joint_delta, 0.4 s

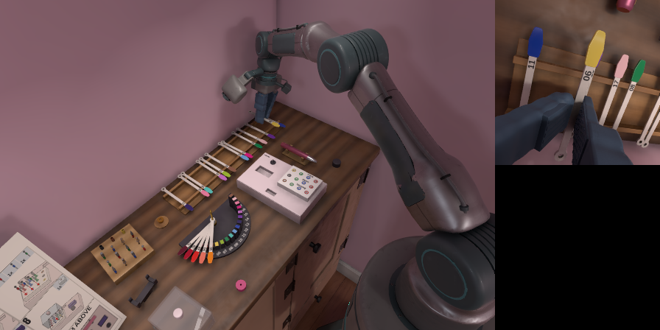R joints 24 60 55 13 71 -30, 700 -245 59, 1 22 -97, -3 97 22, 6. Torso joints 217. Camera 112 413 768, 49 -48 -73, -74 -67 -6

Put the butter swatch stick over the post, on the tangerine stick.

R466341702517439581498
